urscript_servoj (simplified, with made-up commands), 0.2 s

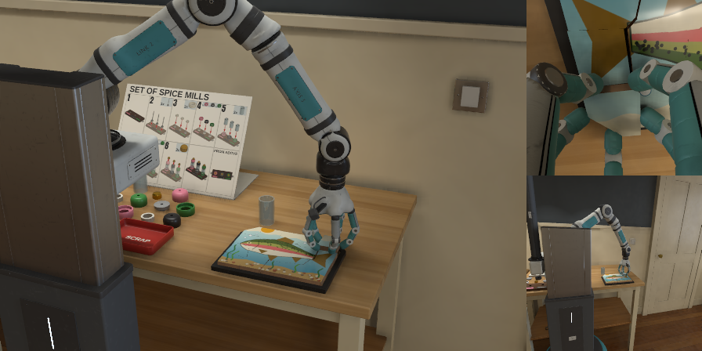R joints 70 47 99 0 34 -99, 246 -507 36, 0 1 -100, 88 48 1, 48, tips 0 -29 146, 32 -11 146, 19 26 147, -21 27 147, -31 -9 146. Torso joints 783. Base. Camera -1039 -856 781, 85 34 -40, 37 -93 -1
servoj([1.2205, 0.8180, 1.7351, 0.0074, 0.5944, -1.7294])
rq_move(178)
set_thumb([0.000, -0.029, 0.146])
set_index([0.032, -0.011, 0.146])
set_middle([0.019, 0.026, 0.147])
set_ring([-0.021, 0.027, 0.147])
set_little([-0.031, -0.009, 0.146])
set_torso([0.783])
set_base([0.000, 0.000, 0.0000])

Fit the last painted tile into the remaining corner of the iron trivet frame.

servoj([1.2198, 0.8183, 1.7364, 0.0051, 0.5922, -1.7274])
rq_move(176)
set_index([0.032, -0.010, 0.146])
set_middle([0.019, 0.027, 0.147])
set_ring([-0.020, 0.028, 0.146])
set_base([0.000, 0.000, 0.0001])
